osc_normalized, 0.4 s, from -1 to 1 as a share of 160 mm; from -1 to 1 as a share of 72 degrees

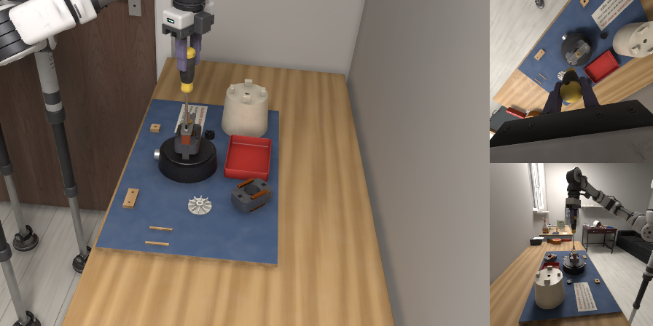R 667 -15 318, 0 -1 -100, 19 98 -1, 32. Base. Camera 1123 -900 827, -26 75 -61, 92 38 8

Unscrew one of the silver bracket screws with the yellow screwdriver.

[-0.014, 0.002, 0.001, 0.002, 0.004, 0.686, 1.00, 0.000, 0.000, 0.000]
